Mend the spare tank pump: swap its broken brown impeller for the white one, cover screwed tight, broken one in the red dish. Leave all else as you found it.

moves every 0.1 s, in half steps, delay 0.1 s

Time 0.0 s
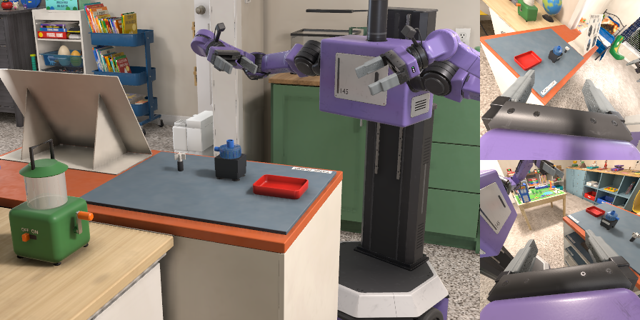C518 R503588753560530425425487435094e517602857 L580580655409541494483476595094e702600667

hold
R500494500 L500494500
R500482500e500482500 L500482500e500482500
R500462500e500464500 L500464500e500464500
R500446500e500448500 L500446500e500446500
R500434500e497440499 L501434502e498438496
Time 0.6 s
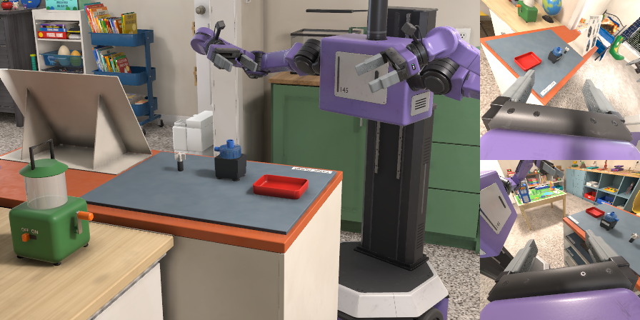C518 R503583753560530425425487435094e516597857 L580575655409541494483476595094e702595666

R500438500e497442499 L500436500e498440496
R500442500e498444501 L500442500e499444498
R500450500e500450500 L500450500e500450500
R500454500e503452501 L500456500e501454502
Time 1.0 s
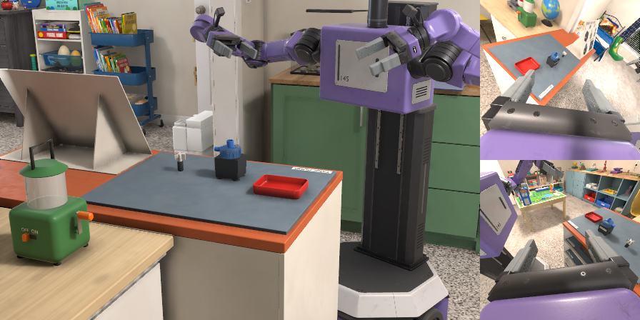C518 R503574753560530425425487435094e516588857 L580566655409541494483476596094e702585666

R500468500e504460500 L500468500e503464505
hold
hold
R500500500
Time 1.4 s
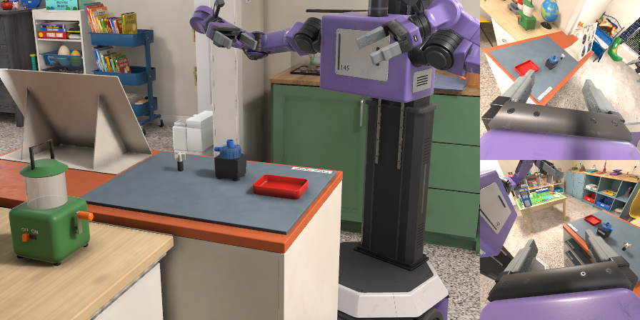C518 R503569753560530425425487435094e517583857 L580561656409541494483476596094e702580667

hold
hold
hold
B503500500
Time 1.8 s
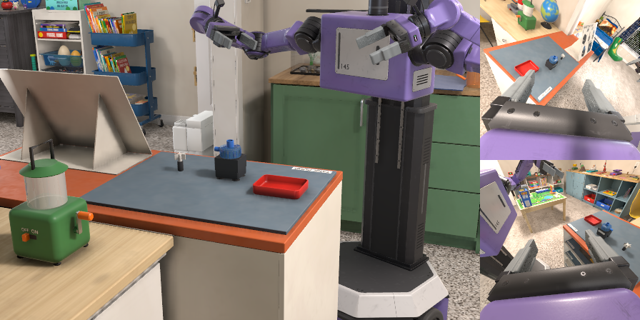C518 R503569753560530425425487435094e517583857 L580561655409541494483476595094e702580667

B514500500
B530500500
B545500500
B555500500
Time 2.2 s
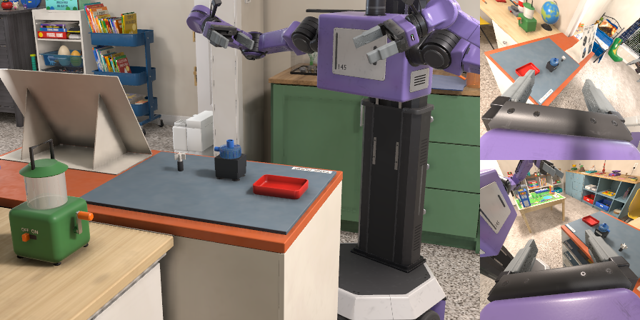C518 R494568744559530425425487435094e510583850 L571561647409541494483476596094e695580660

B559500500
B556500500
B547500500
B532500500
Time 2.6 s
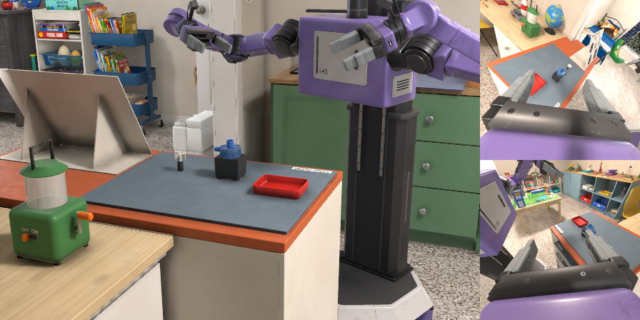C518 R480569730560530425425487435094e494583835 L557561633409541494483475595094e679580644

B516500500
hold
hold
hold
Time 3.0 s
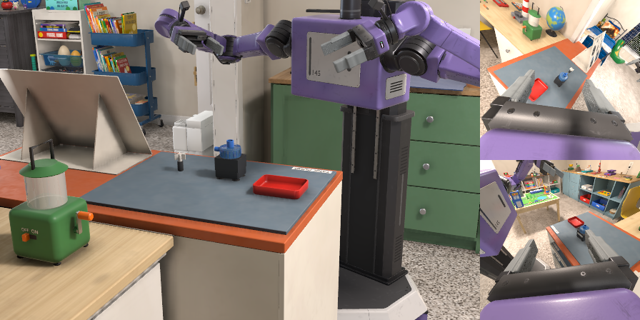C518 R478568728560530425425487435094e491583832 L554561631409541494483476596094e677580641

hold
hold
hold
hold
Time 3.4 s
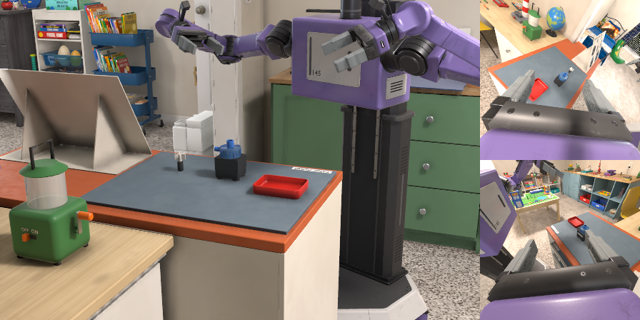C518 R478569727560530425425487435094e491583832 L554561630409541494483476595094e677580641

hold
hold
R500512480501508517500 L480504490500492491500
R502526457504516538500 L461510483500484480500
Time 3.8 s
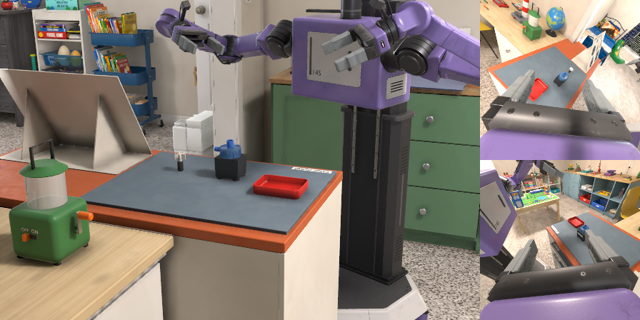C518 R478569727559531425425486436094e491583832 L554561630409542494482476595094e676579641

R503544430510524564500 L434534486500470462500
R503556411518528577500 L419560500501458451500
R501564398530526588500 L420588526503454446500
R503566393539524588500 L430606548505454449500
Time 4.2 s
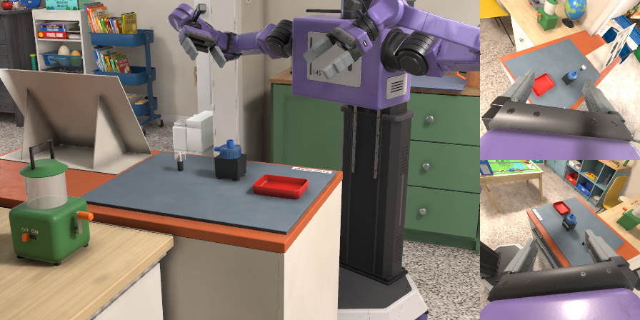C518 R478578713530556423427461444094e488577830 L542569629426563477458482589094e663554630

R505564392544518581500 L445616567507458459500
R511562391544514572500 L455618574507462468500
R513562390539510559500 L459616578505466478500
R515560389532506549500 L458614581500468487500e329420520
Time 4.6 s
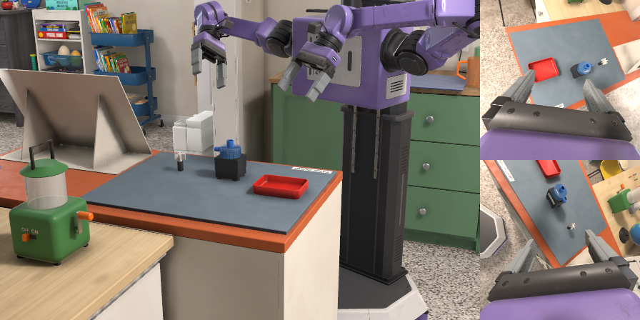C518 R479589695494580440442448437094e475550811 L533589641448578465436490576094e638531629

R517560389526500532500 L456610585499468494500e316438535
R520558387524494518500 L452608586497468497500e305456551
R526560389529490502500 L446602587495466498500e298472572
R526562391539490493500 L438598584491466500500e297494594
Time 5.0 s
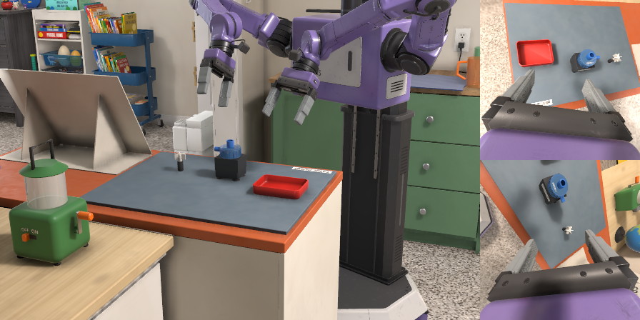C518 R482599676483587454450452428094e473533781 L525607655458579455422494562094e605522636

R528562394549490486500 L421586576487462501500e304514615
R531562395554490484500 L405572566482460504500e321532632
R530556402551488483500 L394544547480462505500e354544627
R528548414546488485500 L393520530478464506500e388552610
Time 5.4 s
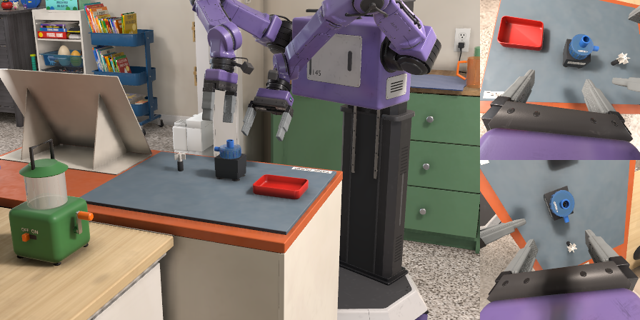C518 R487609658493598481452480414094e479535749 L510620666470573439410498543094e574525657

R523538432536490488500 L409498514482472504500e426552569
R521526450526494490500 L431492503488480503500e452550534
R513516472 L461492501494490501500e476534509
R507506486505498497500
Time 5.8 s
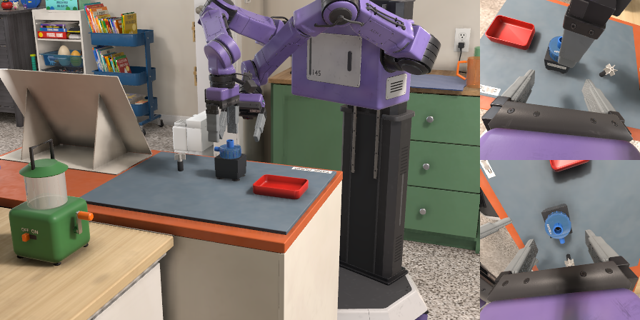C518 R490615649500600500455500411094e486543731 L497620668478568430404500530094e564534666

L496498500
hold
hold
hold
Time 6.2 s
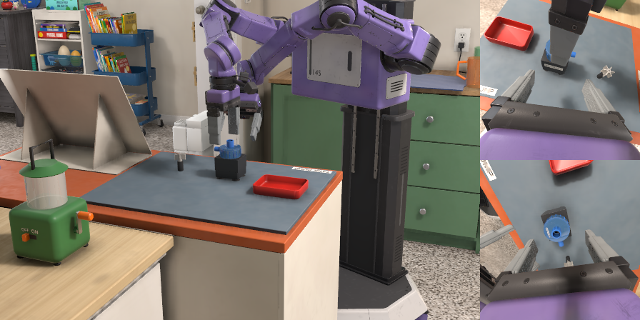C518 R490615648500600500456500410094e487543731 L496619668478567429404500529094e563534666

hold
R509504500500504500492 L504500494491502504500e498506496
R517508499500506500486 L509502487481506507500e497512493
R521518497 L514506478470510512500e492524488
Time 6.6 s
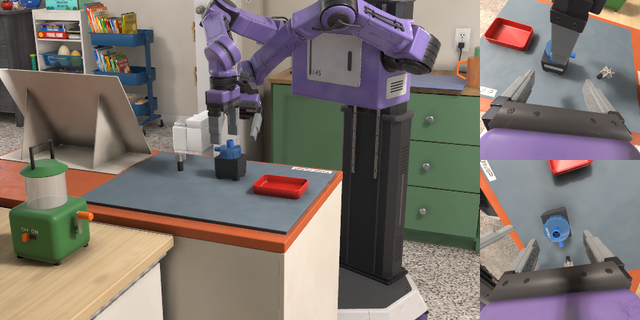C518 R491615648500600500455500411080e487543730 L497620667477564427405500530094e563535665

R516524497500504500497 L516510473462512513500e489534485
R511528499 L511528466464512512500e485556476
R504528500 L504548461469510510500e484572470
R502528499 L491564453481506507500e487576468
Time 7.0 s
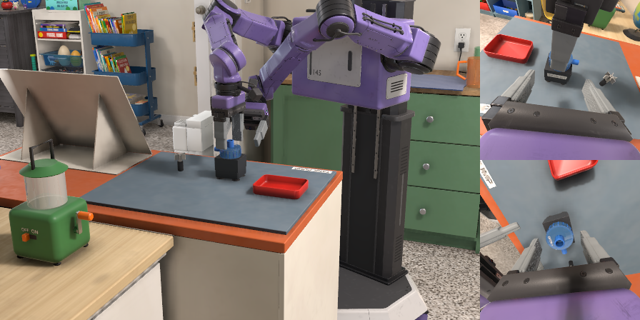C518 R493620648500600500453500412077e488545729 L498625661467545417407500537094e561543662

R500528500500500500497 L484566446e492566473
R502522499 L480554448e497548479
R500518500 L483538455e501532482
L489522472
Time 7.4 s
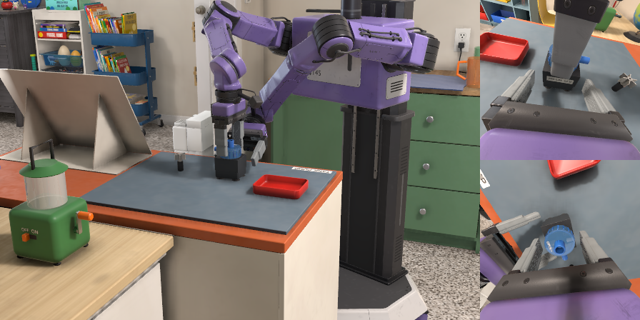C518 R494624648500600500453500412074e487547729 L496633653466542416407500538094e560553658

hold
hold
R501500502500500500460 L500500500500500500460
R501500502500500500460 L500498500500500500460
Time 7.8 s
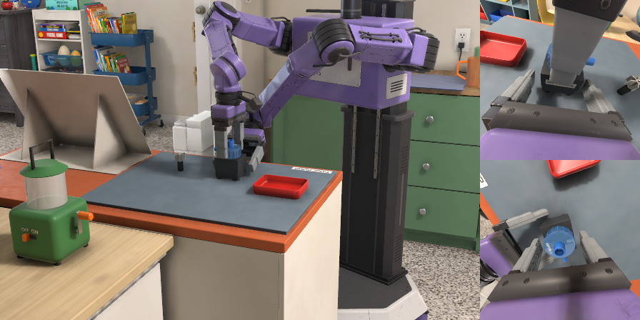C518 R494625648500600500453500412063e487547728 L495635651466542416407500538080e560554657

R500500500500500500460 L500498500500500500460
R500500500500500500490 L500498500500500500490
R500500500500500500490 L500498500500500500490
R500500500500500500490 L500498500500500500490
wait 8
R500500500500484500500
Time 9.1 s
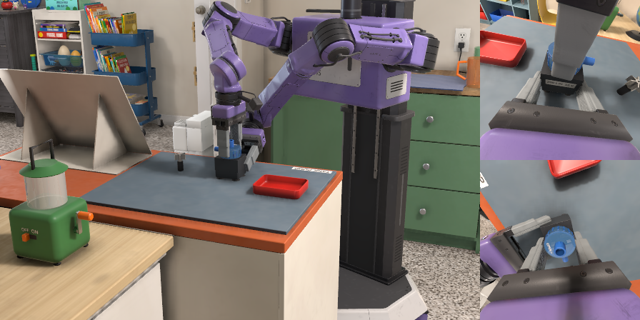C518 R494625648500600500453500412054e487547728 L495635651466542416407500538066e560554657

R500500500500464500500
R500498500500426500500e488520508
R500498500498394501500
R500498500498374501500e480536509
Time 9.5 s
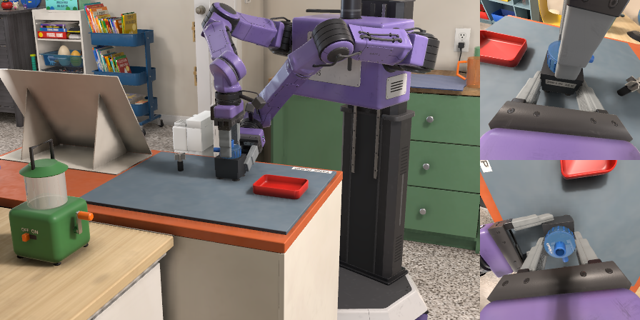C518 R494625648500600500485500401054e486549729 L495635651467542416407500537066e560554657

R501498502500366500500
R501500502500366500500e485536505 L501498502
R500498500500366500500
R500498500500366500500e487538506
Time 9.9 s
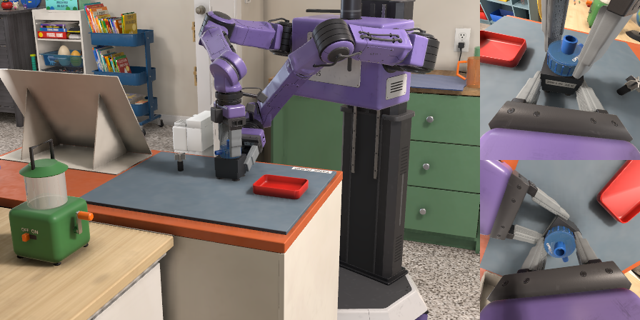C518 R494624648500600500559500420054e484555730 L495635651466542416407500538066e560554657

R500498500500366500500
R501500502500366500500
R501498502500368500500e492534506
R501498502500366500500
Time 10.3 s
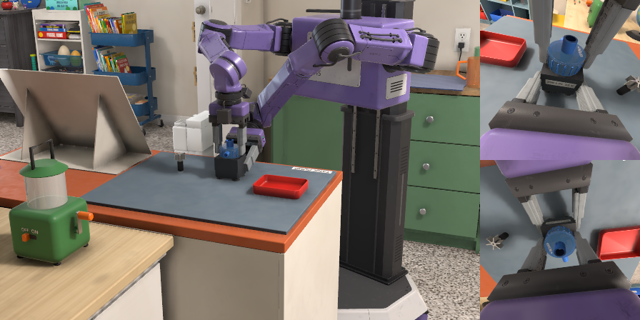C518 R494624648500600500600500495054e482560730 L495635651466542416407500538066e560554657

R500498500500366500500
R500498500500366500500e496534502
R500498500500366500500
R501500502498368501500
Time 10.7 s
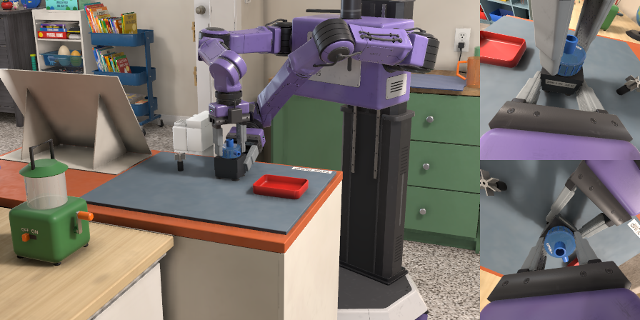C518 R494624648500600500573500568054e481566731 L495634651466543416407500538066e560554657

R501500502498366501500e498530501
R501498502500366500500
R500498500500366500500e503536501
R500498500500366500500
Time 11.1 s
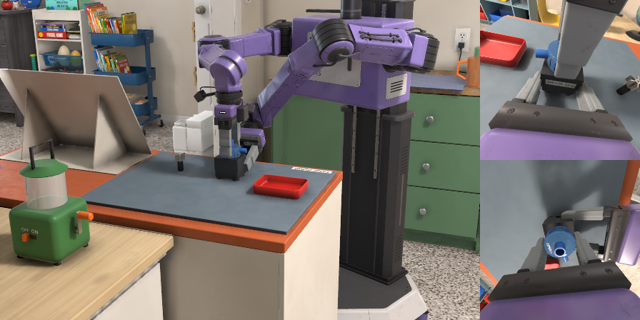C518 R494624648500600500513500599054e481571731 L495634651466542416408500538066e560554657

R500498500500366500500e504532500
R500500500498366501500
R500498500498366501500e504532500
R500498500500366500500
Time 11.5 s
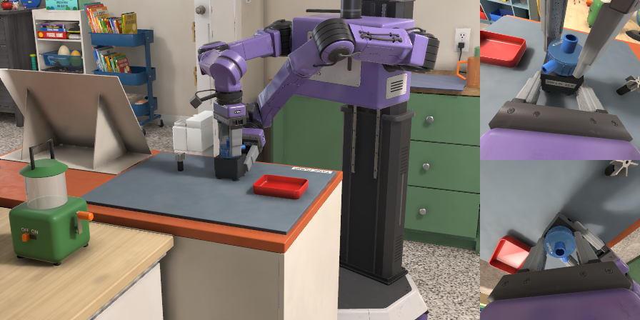C518 R494624648500600500431500572054e482576731 L495635651466542416407500538066e560554657

R500498500500368500500e508532498
R500498500500368500500
R500498500500370500500
R500498500498390501500e506522499
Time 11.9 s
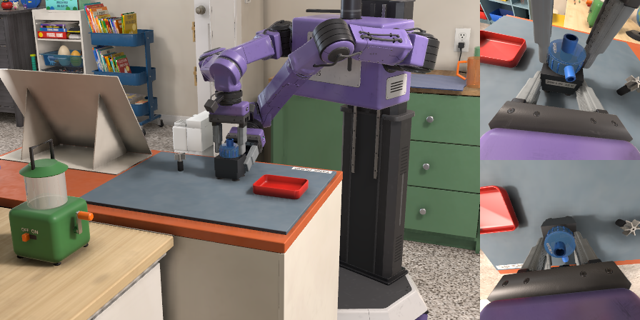C518 R494624648500600500400500503054e483581730 L495635651466543416407500538066e560554657

R500498500498418501500
R500498500498452501500
R500498500500478500516
hold
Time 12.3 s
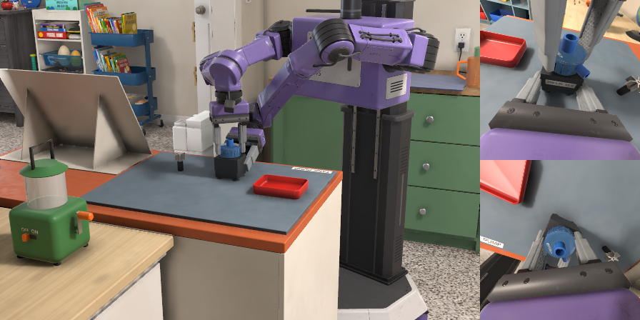C518 R493624648500600500403500475070e484583730 L495635651466542416407500538066e560554657

hold
hold
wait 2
R501482502500510500500
R501466502500524500500
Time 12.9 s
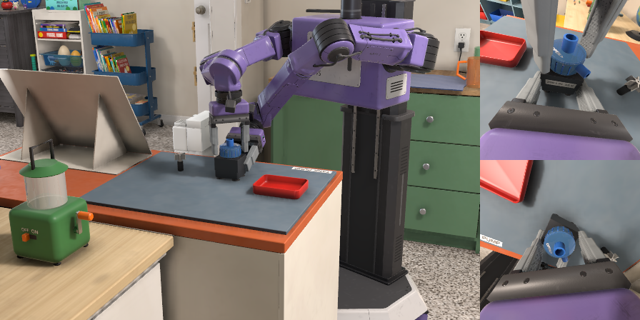C518 R494623648500600500403500477070e484582730 L495635651466542416407500538066e560554657

R500466500500552500500e495472498
R500480500500580500500e494474501
R500494500500606500500e494476501
R501498502500622500500
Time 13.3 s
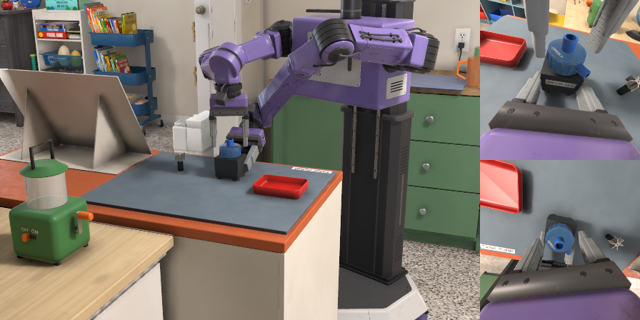C518 R493619648500600500401500516070e483578730 L495635651466542416407500538066e560554657

R503498501500630500500e493472503
R503500501500632500500
R500498500500632500500e496476502
R500500500500632500500
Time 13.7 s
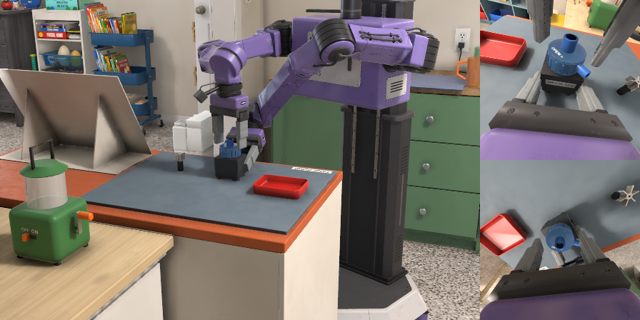C518 R494619648500600500440500580070e482573731 L495635651466542416407500538066e560554657

R500498500500632500500
R501500502500632500500e496468500
R500498500500632500500
R501500502500632500500e499474503
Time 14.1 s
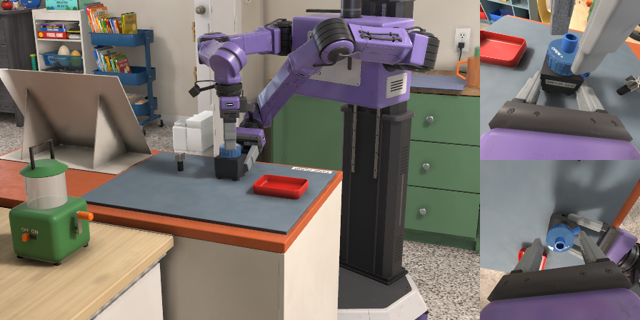C518 R493619648500600500523500597070e481567731 L495635651466542416407500538066e560554657

R500498500500632500500
R501498502500632500500e502470499
R502498499500632500500
R500498500502632499500e506468499
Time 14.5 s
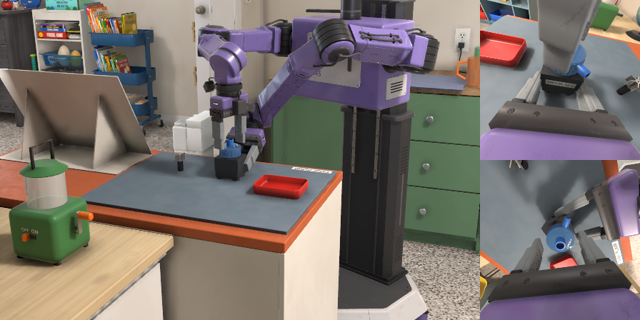C518 R494619648500600500585500552070e481562731 L495635651466543416407500538066e560554657

R502498499500632500500
R500498500500632500500e506470499
R501498502500632500500
R501500502499632498500e506472499
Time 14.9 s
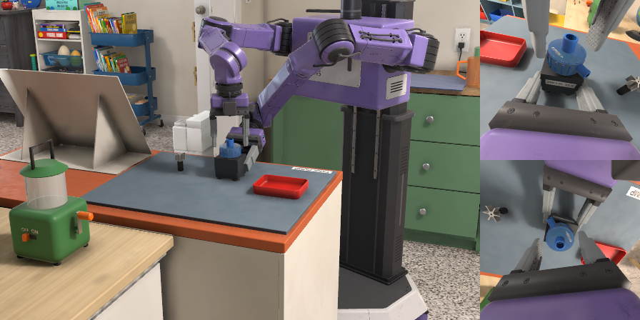C518 R494619648500600500599500487070e483556731 L495635651466543416407500538066e560554657

R501500502500632500500
R500500500500632500500e512470497
R500498500500632500500
R500498500500632500500e514468498
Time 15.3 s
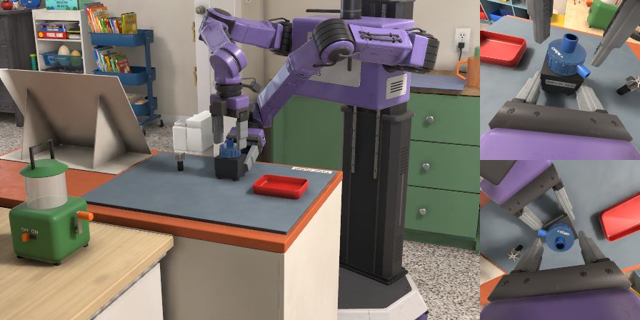C518 R494619648500600500561500421070e485550730 L495635651466543416407500538066e560554657

R500498500500632500500
R501500502500630500500e516470497
R500498500500620500500
R501502502500604500500
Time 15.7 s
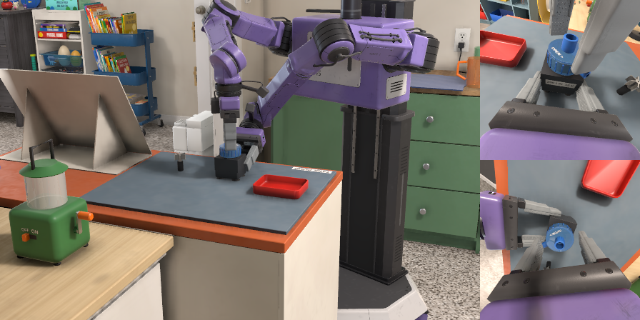C518 R493619648500600500481500402070e488544729 L495635651466543416407500538066e560554657

R500514500500576500500
R500530500500550500500e507502492
R500530500500526500500e500512496
R501520502
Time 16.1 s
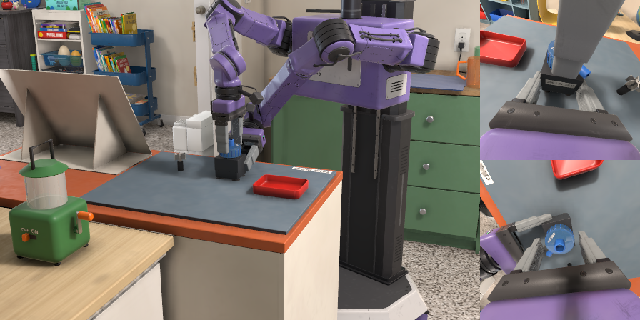C518 R493623648500600500453500412070e490543728 L495635651466542416407500538066e560554657

hold
hold
R500500500
R500500500500500500460
R500500500500500500460
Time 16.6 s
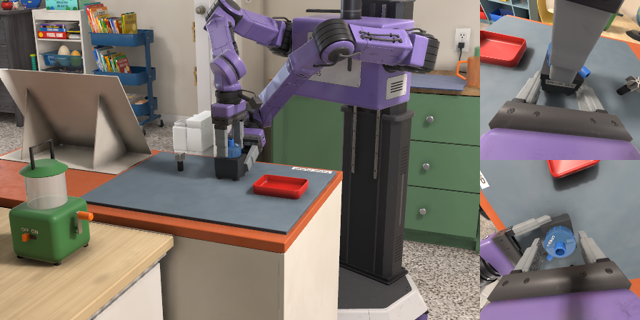C518 R493624648500600500452500412070e489544728 L495635651466543416407500538066e560554657

R500500500500500500460
R500500500500500500490
R500500500498496501490
R500500500498472501490
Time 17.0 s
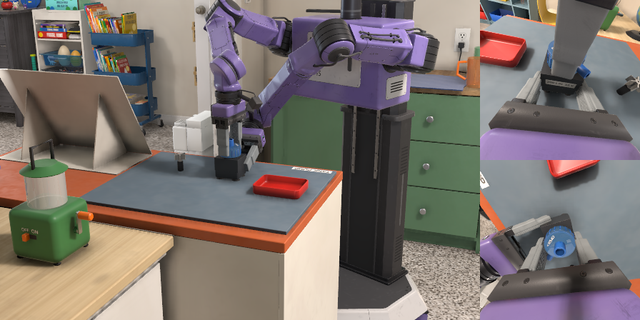C518 R493624648500600500453500412054e489544728 L495635651466542416407500538066e560554657

R500498500498442501500
R500498500500406500500e483524506
R500498500500382500500
R500498500500368500500e477538508
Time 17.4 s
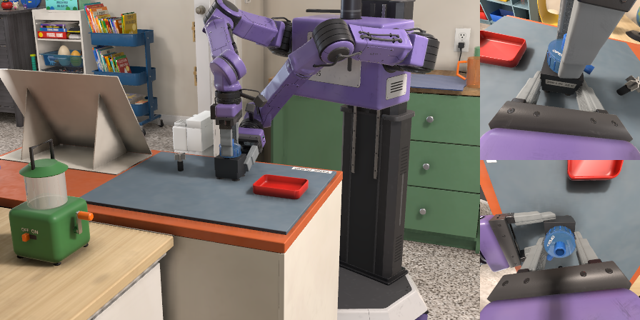C518 R493624648500600500506500400054e487547729 L495634651466542416407500538066e560554657

R500498500500364500500
R501498502500362500500e481538507
R501496502500360500500
R501496502500360500500e485534509
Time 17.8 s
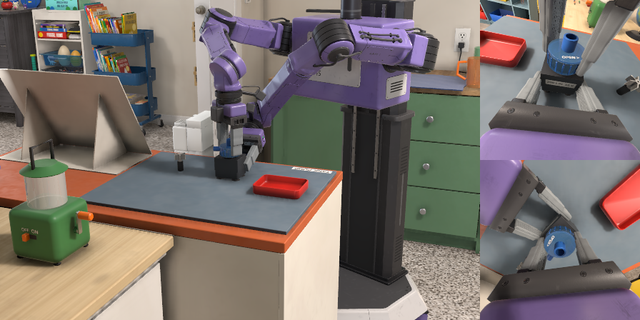C518 R493624648500600500577500436054e484553730 L495634651466542416407500538066e560554657

R500496500500360500500
R500498500500362500500e489538505
R500496500500362500500
R501496502500362500500e491538504
